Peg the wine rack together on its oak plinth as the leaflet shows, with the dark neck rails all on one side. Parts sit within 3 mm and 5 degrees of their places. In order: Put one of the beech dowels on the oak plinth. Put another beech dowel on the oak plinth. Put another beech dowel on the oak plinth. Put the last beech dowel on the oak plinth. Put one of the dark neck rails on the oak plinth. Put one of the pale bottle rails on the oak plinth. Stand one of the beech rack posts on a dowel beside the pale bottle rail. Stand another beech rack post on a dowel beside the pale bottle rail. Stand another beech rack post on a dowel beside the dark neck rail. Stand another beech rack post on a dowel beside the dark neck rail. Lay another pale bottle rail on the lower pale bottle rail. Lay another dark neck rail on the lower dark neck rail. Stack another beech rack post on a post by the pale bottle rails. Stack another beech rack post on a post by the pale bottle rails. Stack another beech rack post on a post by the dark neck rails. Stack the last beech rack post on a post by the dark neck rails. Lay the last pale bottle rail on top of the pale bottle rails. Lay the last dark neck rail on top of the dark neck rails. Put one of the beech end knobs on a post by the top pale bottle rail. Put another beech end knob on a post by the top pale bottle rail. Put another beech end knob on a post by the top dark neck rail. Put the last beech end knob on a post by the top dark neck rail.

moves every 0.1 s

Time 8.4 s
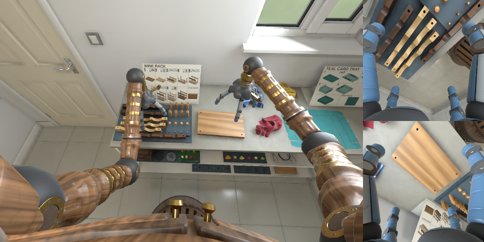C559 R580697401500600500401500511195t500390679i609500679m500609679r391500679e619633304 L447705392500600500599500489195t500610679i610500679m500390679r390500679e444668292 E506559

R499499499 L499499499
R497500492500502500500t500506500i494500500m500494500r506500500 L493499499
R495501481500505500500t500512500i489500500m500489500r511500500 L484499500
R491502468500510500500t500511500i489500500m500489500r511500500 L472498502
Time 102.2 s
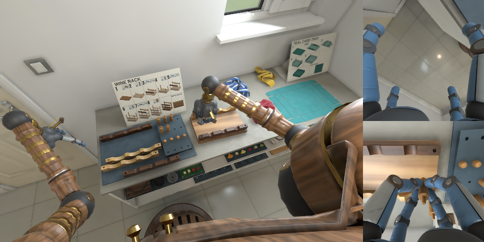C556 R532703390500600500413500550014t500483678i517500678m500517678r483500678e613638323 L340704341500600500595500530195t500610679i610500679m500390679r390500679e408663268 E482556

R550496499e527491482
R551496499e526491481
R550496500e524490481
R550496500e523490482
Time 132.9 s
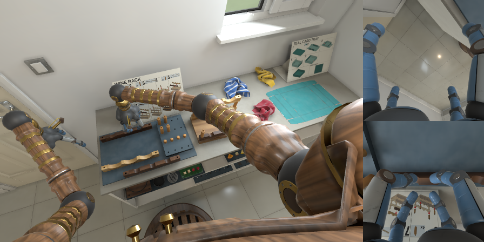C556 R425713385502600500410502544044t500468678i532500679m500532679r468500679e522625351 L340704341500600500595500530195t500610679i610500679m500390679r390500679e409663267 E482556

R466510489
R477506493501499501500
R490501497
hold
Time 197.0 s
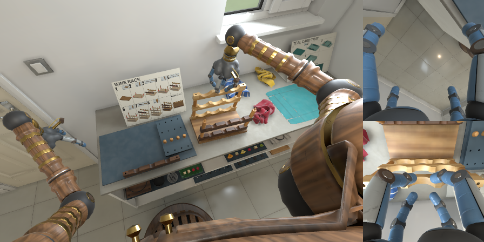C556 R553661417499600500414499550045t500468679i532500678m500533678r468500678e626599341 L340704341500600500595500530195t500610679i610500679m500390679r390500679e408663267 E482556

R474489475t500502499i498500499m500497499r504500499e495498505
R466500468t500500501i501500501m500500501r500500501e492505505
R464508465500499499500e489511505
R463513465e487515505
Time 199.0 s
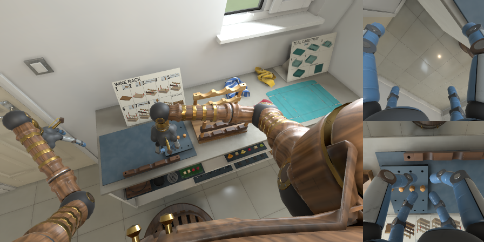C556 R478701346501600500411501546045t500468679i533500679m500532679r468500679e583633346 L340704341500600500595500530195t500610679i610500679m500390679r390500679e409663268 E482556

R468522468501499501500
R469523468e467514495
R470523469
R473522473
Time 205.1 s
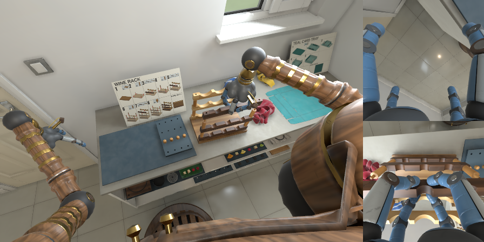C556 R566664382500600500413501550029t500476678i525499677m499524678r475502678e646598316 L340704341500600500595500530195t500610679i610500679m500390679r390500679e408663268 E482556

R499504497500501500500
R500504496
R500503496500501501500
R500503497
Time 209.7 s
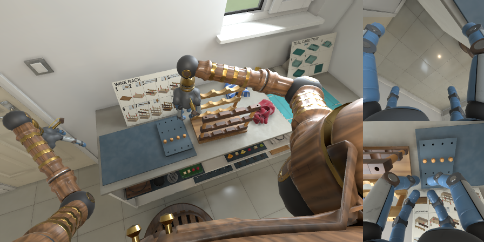C556 R506668376501600500414501550030t500475679i525500678m500525679r475500678e607607352 L340704341500600500595500530195t500610679i610500679m500390679r390500679e409663267 E482556

R497551499e495524490
R498551499e495522490
R499551499e495522490
R500550498e494521490
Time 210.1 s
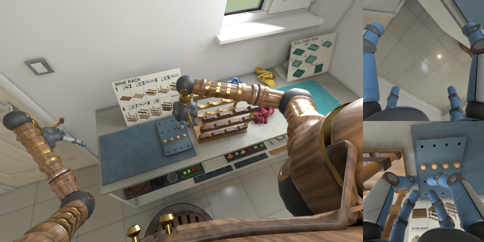C556 R504691376500600499414501551030t500475679i525500678m500525679r475500679e604617347 L340704341500600500595500530195t500610679i610500679m500390679r390500679e408663267 E482556

R500549498e493520491
R500542499
R500531499
R501518499
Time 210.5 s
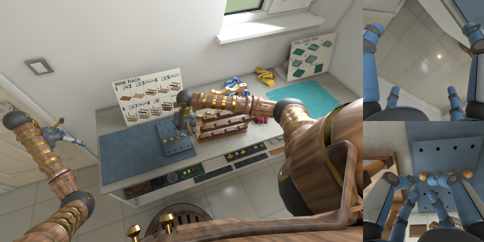C556 R504713376500600499414501550030t500475679i525500678m500525679r475500679e602625344 L340704341500600500595500530195t500610679i610500679m500390679r390500679e408663267 E482556

R501506499
hold
hold
hold
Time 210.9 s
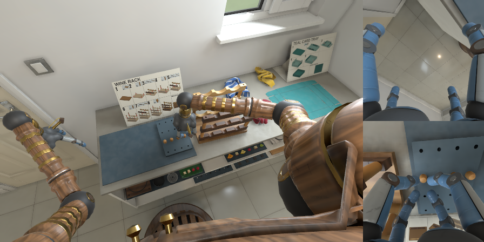C556 R504715376500600500414500550030t500475679i525500678m500525679r475500679e602626343 L340704341500600500595500530195t500610679i610500679m500390679r390500679e408663268 E482556

R501509499500499500500
R501518498
R501520498
R501518499t500502500i498500500m500497500r502500500
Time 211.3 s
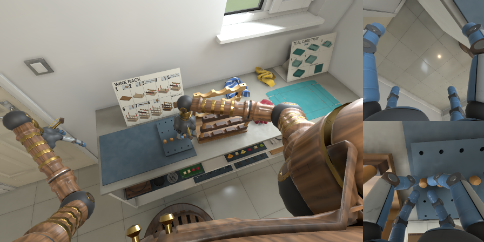C556 R504720376500600500413500550030t500475679i525500678m500525679r475500679e601628342 L340704341500600500595500530195t500610679i610500679m500390679r390500679e408663268 E482556

R500512499t500505500i496500500m500495500r504500500
R500504499m500495500r504500500
R501501499t500505500i496500500m500495500r505500500
Rt500505500i496500500m500495500r505500500
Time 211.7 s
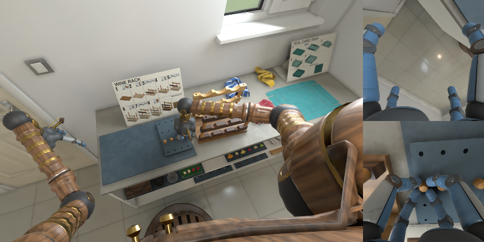C556 R505724376500600500413500550020t500480679i521500679m500520679r479500679e600629341 L340704341500600500595500530195t500610679i610500679m500390679r390500679e408663268 E482556

Ri496500500r505500500
R501499499t500503498i496500498m500495497r504500498
R501490499t500510493i485500491m500484490r514500491
R500477499t500512493i483500490m500482489r516500490e503489507
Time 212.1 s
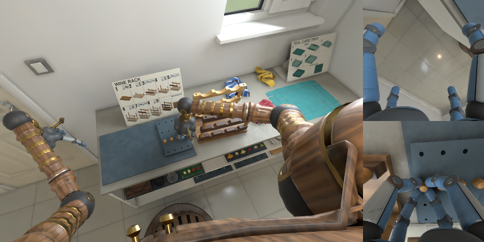C556 R505722376500600500413500550016t500482678i518500678m500518678r483500678e600629341 L340704341500600500595500530195t500610679i610500679m500390679r390500679e408663268 E482556

R500463499t500511494i486500492m500484491r514500492e505483510
R501453499t500516491i478500487m500477486r521500487e506481511
R502449500t500517490i476500485m500475484r523500485
R503448501
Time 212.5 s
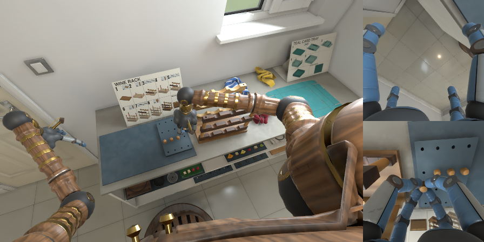C556 R505703376500600500413500550014t500483678i518500678m500517678r483500677e604621345 L340704341500600500595500530195t500610679i610500679m500390679r390500679e408663268 E482556

R504448502i477500485
R505449502e505477511
R507449503e506475511
R509449505e506475510
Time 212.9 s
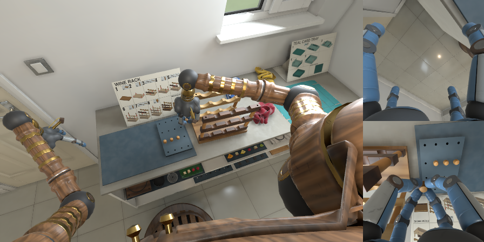C556 R507681377500600501413500550014t500483678i517500677m500517678r483500677e608611349 L340704341500600500595500530195t500610679i610500679m500390679r390500679e408663267 E482556

R513451507e508475508
R517453510
R523458514
R530465517
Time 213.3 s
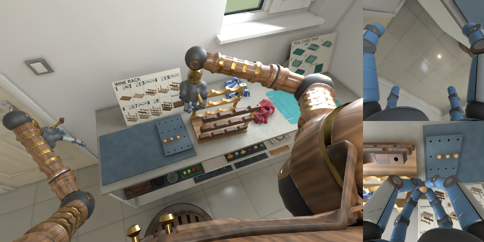C556 R515660382500600500413500550014t500483678i517500677m500517678r483500677e613601350 L340704341500600500595500530195t500610679i610500679m500390679r390500679e408663268 E482556

R536478521
R541490525e521487489
R543497526e521489487
R543499526e519492487
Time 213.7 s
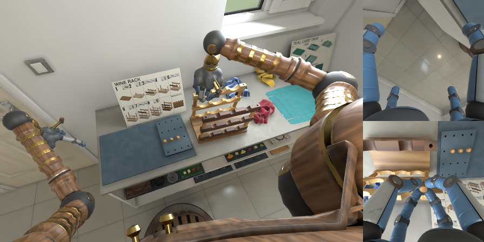C556 R532654393500600500413500550014t500483678i517500677m500517678r483500677e624595345 L340704341500600500595500530195t500610679i610500679m500390679r390500679e408663267 E482556

R543499526e516494488
R543499526e514494489
R543499526m501475484r522501486e513493490
R543499526e511492492
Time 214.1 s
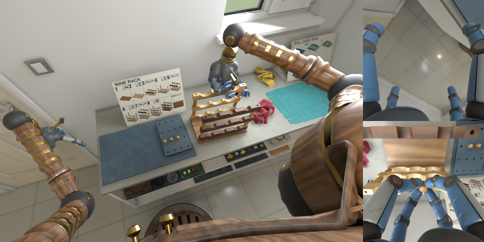C556 R551655405500600499413500550014t500483678i517500677m500517678r483500677e631592339 L340704341500600500595500530195t500610679i610500679m500390679r390500679e408663267 E482556

R543498526
R542498525
R542499525
R542499526e503493499
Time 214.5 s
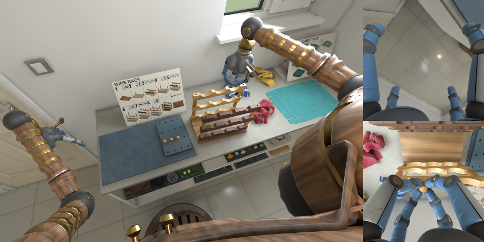C556 R571654418500600499413500550014t500483678i517500677m500517678r483500677e635590335 L340704341500600500595500530195t500610679i610500679m500390679r390500679e408663267 E482556

R541501525e501491502
R539503523
R529506517
R518507510
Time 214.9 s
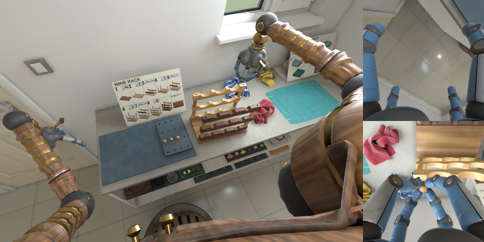C556 R587656428499600499413500550014t500483678i517500677m500517678r483500677e635588335 L340704341500600500595500530195t500610679i610500679m500390679r390500679e408663267 E482556

R507505503
Rt500517489i477499485
hold
R499498499
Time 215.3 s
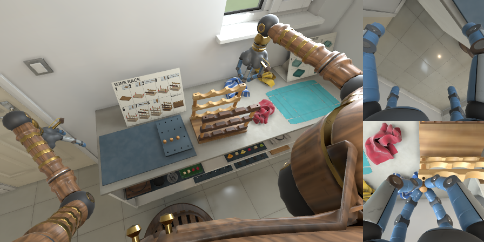C556 R590658429500600500413500550014t500483678i517500677m500517678r483500677e635588335 L340704341500600500595500530195t500610679i610500679m500390679r390500679e408663267 E482556

R500499499t500518489i476499485m502473483r523501486
R500501498i476499484m502473482r524501485
R499503496
R499504496
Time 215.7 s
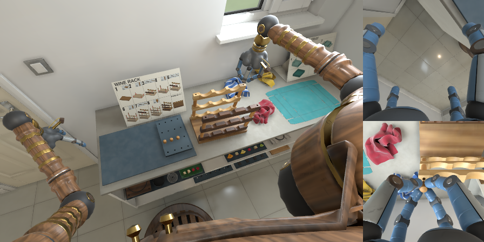C556 R590659429500600500413500550014t500483678i517500677m500517678r483500677e635589335 L340704341500600500595500530195t500610679i610500679m500390679r390500679e408663267 E482556

R499504497
R499503497
R499503498
R499503498
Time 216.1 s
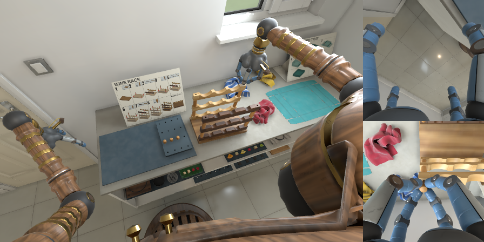C556 R590661429500600500413500550014t500483678i517500677m500517678r483500677e636590334 L340704341500600500595500530195t500610679i610500679m500390679r390500679e408663267 E482556

R499504498
R499504499
R499504499
R499503498
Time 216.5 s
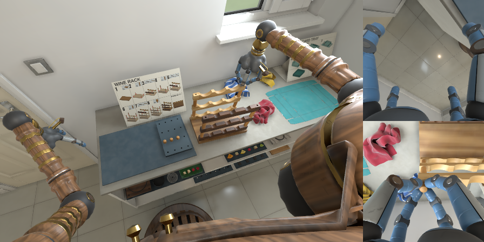C556 R590663429500600500413500550014t500483678i517500677m500517678r483500677e635592334 L340704341500600500595500530195t500610679i610500679m500390679r390500679e408663267 E482556

R500503498
R500503499
R499503499e498499502
hold
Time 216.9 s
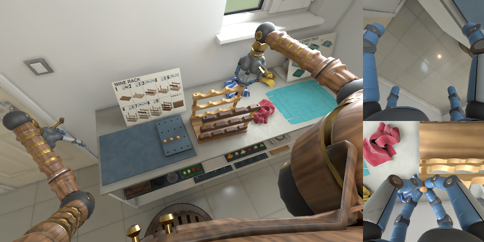C556 R590665429500600500413500550014t500483678i517500677m500517678r483500677e635592334 L340704341500600500595500530195t500610679i610500679m500390679r390500679e408663267 E482556

hold
Rt500512493i483499490m501481489r516500491
R499502499t500503499i496500498m500495498r504500498
Rt500499500i501500500m500501500r499500500
R500502498t500499500i501500500m500501500r499500500
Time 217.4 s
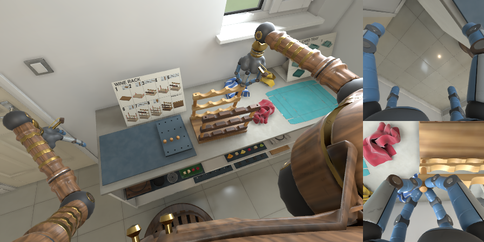C556 R590665429500600500413500550016t500481678i519500678m500518678r482500678e635592335 L340704341500600500595500530195t500610679i610500679m500390679r390500679e408663268 E482556

Rt500499499i502500500m500502500r498500500
Rt500498499i502500500m500503500r498500500
Rt500496499i504500500m500505500r496500500
R499500498t500497500i505500500m500505501r495500500
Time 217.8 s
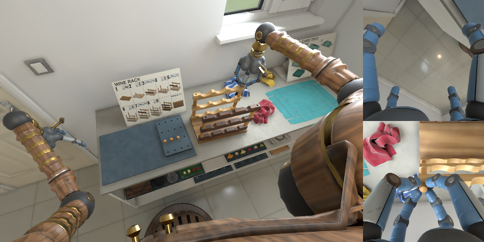C556 R590665429500600500413500550021t500479677i520500677m500519677r481500677e635592334 L340704341500600500595500530195t500610679i610500679m500390679r390500679e408663268 E482556

R499491498m500505501
R498481497i504500501
R490478493i501500501r499500501
R479480486t500499501m500501501r499500501
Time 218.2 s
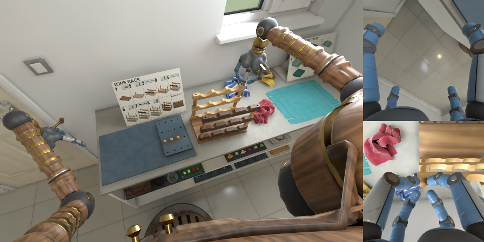C556 R588659428500600500413500550027t500477678i525500678m500524678r477500677e636590334 L340704341500600500595500530195t500610679i610500679m500390679r390500679e408663267 E482556

R467485480t500498501i500500501r499500501e498495504
R459490475r499500501
R455493473
R454495473e491505508
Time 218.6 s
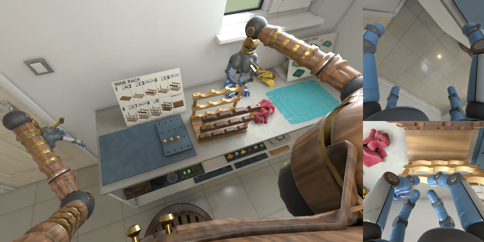C556 R574655419501600500413500550030t500475679i525500679m500525679r475500679e635590335 L340704341500600500595500530195t500610679i610500679m500390679r390500679e408663268 E482556

R455496472e489505510
R455497472e488505511
R454498472e486505513
R454499472e483506515
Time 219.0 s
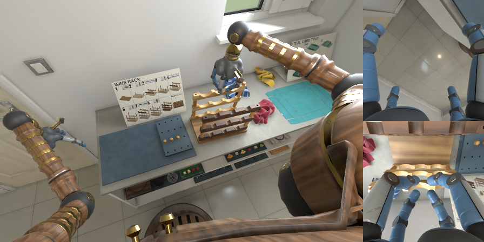C556 R551654406501600501413500550030t500475679i525500679m500525679r475500679e631591339 L340704341500600500595500530195t500610679i610500679m500390679r390500679e408663267 E482556

R455500472e480508516
R455501472e479509516
R455504473e477509517
R456508473e475510517
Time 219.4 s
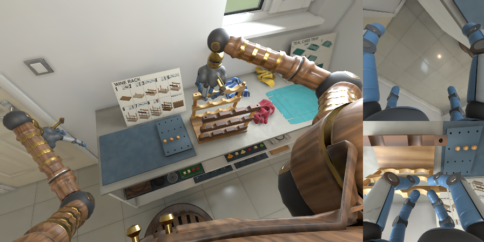C556 R531655394501600500413500550030t500475679i525500679m500525679r475500679e623595345 L340704341500600500595500530195t500610679i610500679m500390679r390500679e408663267 E482556

R457513473e474513515
R458517474e472516514
R461523476e472518512
R464529477
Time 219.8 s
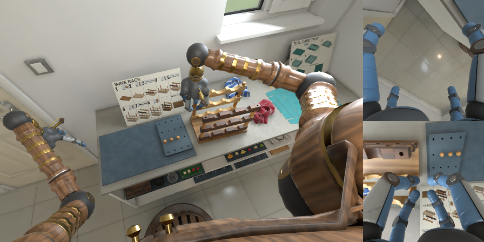C556 R513663383501600500413501550030t500475679i525500679m500525679r475500679e611601351 L340704341500600500595500530195t500610679i610500679m500390679r390500679e408663267 E482556

R469534480
R473539482
R478543485e480523499
R482546488e483522497
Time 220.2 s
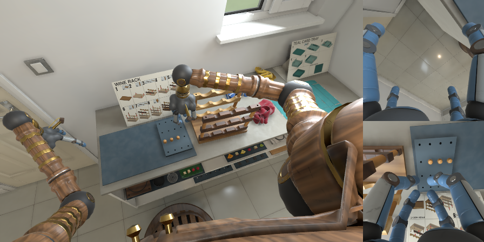C556 R500680376501600500413501550030t500475679i525500679m500525679r475500679e601612352 L340704341500600500595500530195t500610679i610500679m500390679r390500679e409663267 E482556

R487547490e486523494
R490549492e488523492
R494549495e490522491
R497546496m500501500e491520491
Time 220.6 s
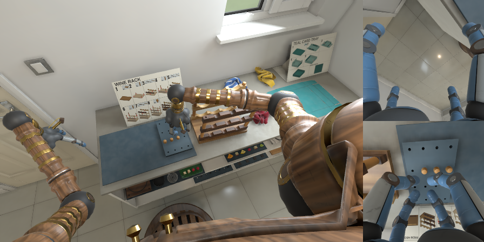C556 R495700373501600499413501550030t500475679i525500679m500525679r475500679e596622349 L340704341500600500595500530195t500610679i610500679m500390679r390500679e409663267 E482556

R499536498e493515492
R500525499e495510495
R501513499
hold
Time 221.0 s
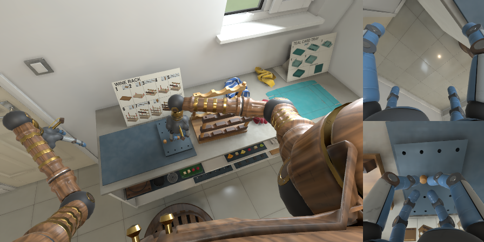C556 R495715372500600500413501550031t500475679i525500679m500526679r475500679e594627347 L340704341500600500595500530195t500610679i610500679m500390679r390500679e409663267 E482556

hold
hold
R500508500
R500517501
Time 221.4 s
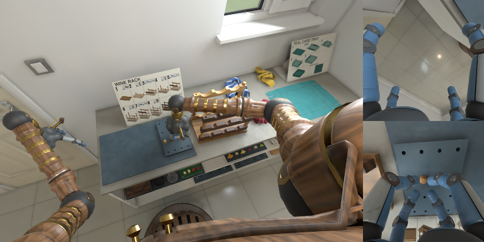C556 R495716372500600500413500550031t500475679i525500679m500526679r475500679e594627346 L340704341500600500595500530195t500610679i610500679m500390679r390500679e408663268 E482556

R500520500
R501517500t500503500i498500500m500497500r503500500
R501511499t500505500i496500500m500495500r505500500
R500504499t500505500i496500500m500495500r505500500
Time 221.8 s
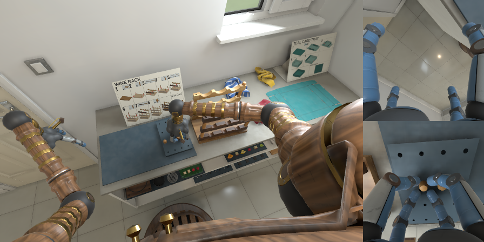C556 R495724373500600500413500550026t500478679i523500679m500523679r477500679e592630344 L340704341500600500595500530195t500610679i610500679m500390679r390500679e409663267 E482556

Rt500505500i495500500m500495500r505500500
Rt500505500i495500500m500495500r505500500
Rt500501500i495500500
R501499499t500507496i490500494m500490494r510500494
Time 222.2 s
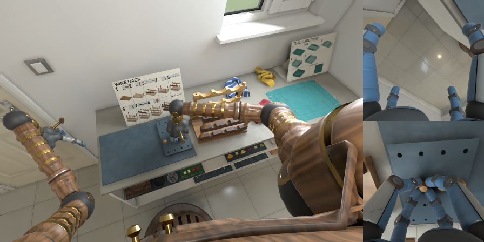C556 R495724373500600500413500550018t500481680i519500680m500519680r482500680e592630345 L340704341500600500595500530195t500610679i610500679m500390679r390500679e408663268 E482556

R501490499t500514491i480500487m500480487r520500487
R500476499t500509494i488500492m500488492r512500492
R501461500t500510494i486500491m500486492r514500491e505484510
R503452501t500514492i480500488m500480488r520500488e506479512
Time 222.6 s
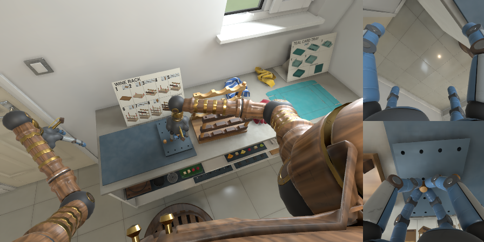C556 R495714372500600500413500550015t500483678i518500678m500518678r483500678e594626346 L340704341500600500595500530195t500610679i610500679m500390679r390500679e409663267 E482556

R505448505t500517489i475500484m500476484r525500484e507478512
R506448508t500518489i474500483m500474483r526500483e506477512
R509449513r526500483e507476512
R512451518t500518489i473499483m501473483r527500482e508475511
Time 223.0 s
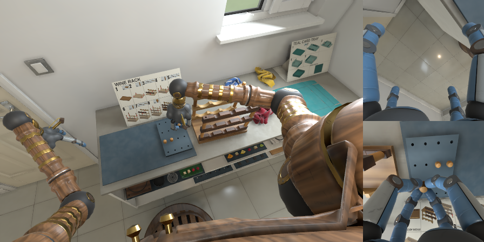C556 R497692377500600500413500550014t500483677i518500677m500517677r484500677e599616351 L340704341500600500595500530195t500610679i610500679m500390679r390500679e408663268 E482556

R516455522e509475510
R519458526e510474508
R521461530
R523464532
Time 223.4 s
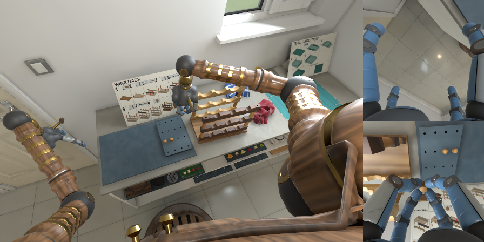C556 R504675386500600500413500550014t500483677i518500677m500517677r484500677e604605354 L340704341500600500595500530195t500610679i610500679m500390679r390500679e408663267 E482556

R523466533
R523467533
R523471532e506478505
R521478529e504480505
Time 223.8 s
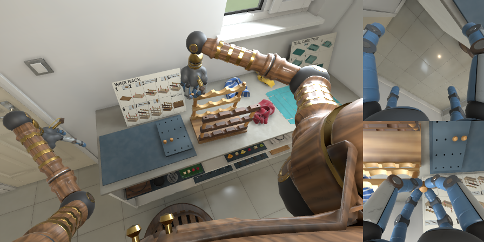C556 R516659403500600500413500550014t500483677i518500677m500517677r484500677e608596355 L340704341500600500595500530195t500610679i610500679m500390679r390500679e408663267 E482556

R515492521
R508503512
R503504504
R501501500
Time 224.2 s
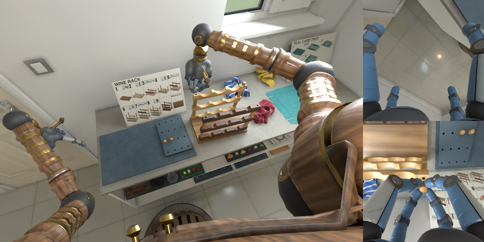C556 R520657410500600499413500550014t500483677i518500677m500517677r484500677e609593356 L340704341500600500595500530195t500610679i610500679m500390679r390500679e408663267 E482556

R500499498501500500500
R500499498
hold
R500502498
